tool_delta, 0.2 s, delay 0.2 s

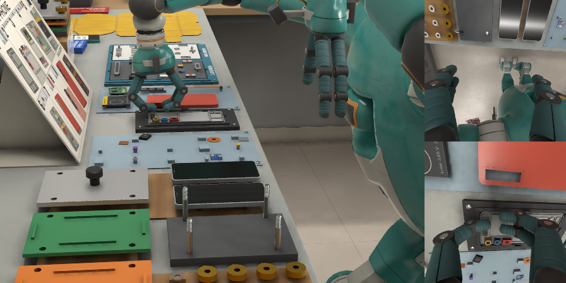R -107 517 1433, 10 99 2, 97 -10 22, 12, tips 0 -15 129, 12 14 131, -12 14 131. L 163 327 1000, 0 100 0, -11 0 99, 126, tips 0 75 145, 12 -74 147, -12 -74 147. Base. Camera 526, 0 38 93, 100 -1 0

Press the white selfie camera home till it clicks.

R500498516500500500499t500500500i500499500m500499500 L500500500 B500500500
